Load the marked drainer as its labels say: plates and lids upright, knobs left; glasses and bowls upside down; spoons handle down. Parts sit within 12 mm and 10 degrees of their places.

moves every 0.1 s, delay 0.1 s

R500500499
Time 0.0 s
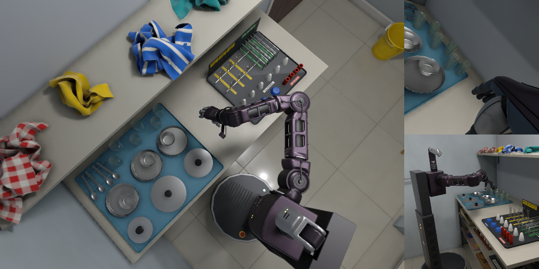C578 R512773324500600500413500549080t513490603i518589604m503590605r489590602l476588586e598732329

hold
Ri501500500r500491501l500498501
Rm501500500r500464495l502480506
Ri502500500m502500500r502446473l505455497
Rr502455456l506448474
Rl504466460
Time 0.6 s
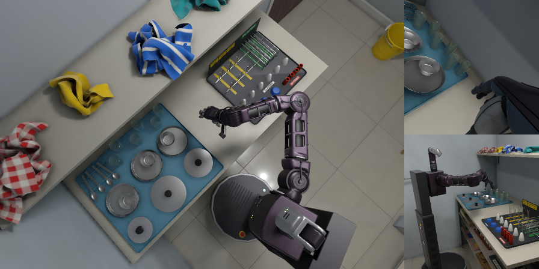C578 R512773324500600500413500549080t513490603i519589604m504590605r489567602l477577590e598732329

Rr501496480l502488467
Rl500499487
Rt500501500i500499500m500499500r500501495l500501495
R499499499499501502500t500512501i500492501m500488500
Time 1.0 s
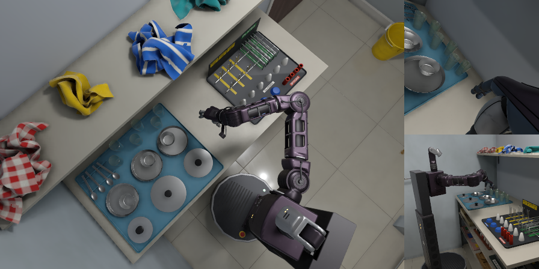C578 R512773324500600500413500550080t513489603i520589604m505590605r492533559l482532552e598732329

R498499501498503504500
R498500503495506507500t500507501i500493501m500490500
R498501505493508510500t500504500i500495500
R498501507492510512500t500506500i500497500m500498500
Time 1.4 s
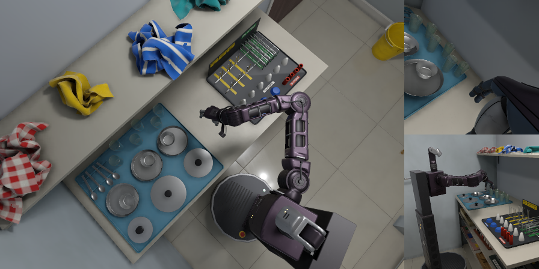C578 R511773324495600497415498553067t513500604i520581605m505578605r492534555l482533550e600733329

R498502509491511513500t501518500i500493501m500493500r500500498l500500499
R496503511490511513500t500508500i500497500m500496499r500500499l501500500
R495504512490511513500t500496500i500499500m500501500r500500501
R494504514491511513500i500502499r500500501
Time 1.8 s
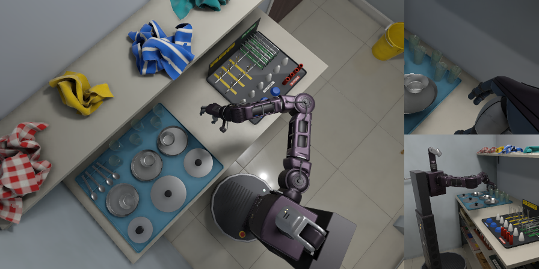C578 R510774328477596486425491565049t513512605i520575606m505573605r492534554l482533549e605735328

R493505516491511513500
R490506519491511513500
R488507521490511513500
R486508524490511513500
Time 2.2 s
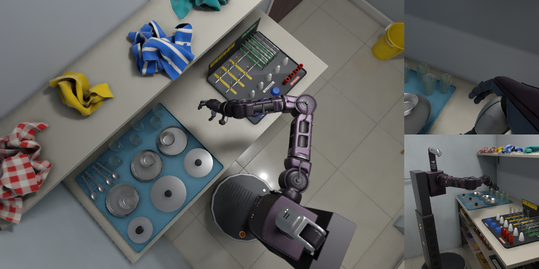C578 R506776334458588479437489577061t513503605i520577605m505576605r492534555l483533550e607737328

R484509526490511513500
R482510528491512513500
R481511530491512513500
R480512531491511513500
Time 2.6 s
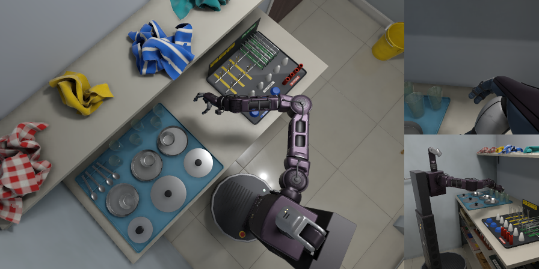C578 R500778344442577475450490586061t513502605i520577605m505577605r492534555l483533550e604741329

R478513534491511513500
R479514533491511513500e476516500
R481514530492511511500e475517499
R485511524494509509500e479515498
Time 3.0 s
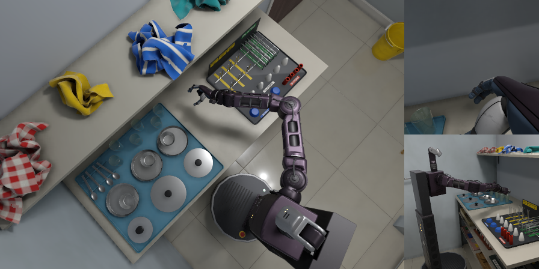C578 R491783357425562476465495594061t513502605i520577605m505577605r492534555l483533550e595746329

R489507518496506507500
R493504511497504504500
hold
hold
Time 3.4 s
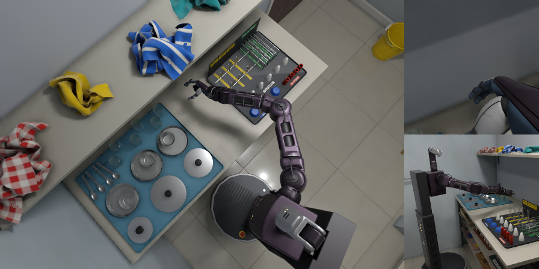C578 R485787366416551479475500597061t513502605i520577605m505577605r492534555l483533550e588751328

hold
hold
hold
hold
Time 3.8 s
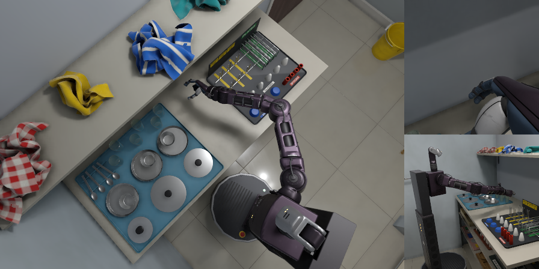C578 R485788367416550480477500597061t513502605i520577605m505577605r492534555l483533550e588751328

R500498498
hold
R500498498
hold
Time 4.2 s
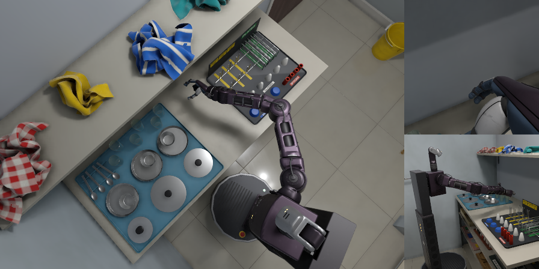C578 R485787367416550480477500597061t513502605i520577605m505577605r492534555l483533550e588751328

hold
hold
B500497506
B500490521
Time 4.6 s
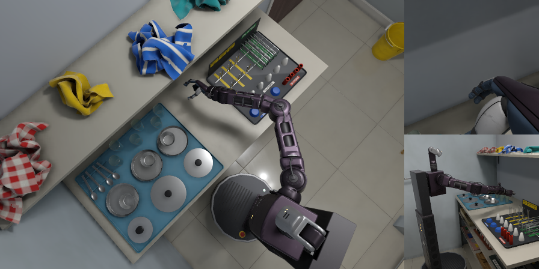C578 R485787367416550480477500597061t513502605i520577605m505577605r492534555l483533550e588751328

B501482539
B501475552
B501473555
B501475552
